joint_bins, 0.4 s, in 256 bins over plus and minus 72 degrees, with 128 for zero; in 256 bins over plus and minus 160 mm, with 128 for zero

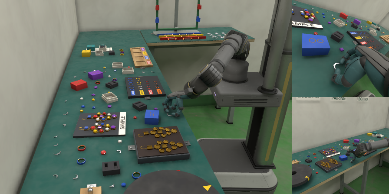R joints -70 62 -15 43 -29 76 126, 427 470 -2, 26 23 -94, 66 -75 0, 8, tips 14 24 90, 15 52 91, 6 37 57. Torso joints 396. Base. Camera 496 1337 504, 2 -90 -45, -100 -2 0

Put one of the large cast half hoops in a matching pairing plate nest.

129 122 128 133 127 126 124 0 128 128 128 128 128 128 128 129 127 128 128 128 128
